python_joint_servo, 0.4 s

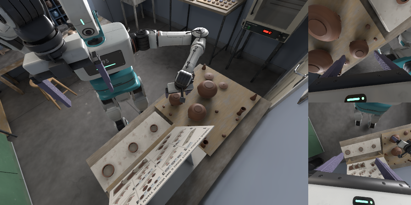R joints 151 -3 -133 46 -20 110 -144, 437 -54 497, 0 0 -100, 0 100 0, 128. L joints 91 68 -92 115 101 -105 -145, 320 334 122, -33 8 -94, -24 -97 0, 114. Torso joints 366. Base. Camera 766 70 836, -53 13 -84, 37 93 -9
right.servo_j([2.638, -0.046, -2.326, 0.807, -0.352, 1.921, -2.506])
right.gripper.move(0.128)
left.servo_j([1.594, 1.179, -1.613, 2.008, 1.764, -1.835, -2.536])
left.gripper.move(0.114)
torso.move(0.366)
base.move(0.000, 0.000, 0.000)

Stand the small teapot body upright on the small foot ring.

left.servo_j([1.495, 1.186, -1.653, 2.011, 1.675, -1.742, -2.546])
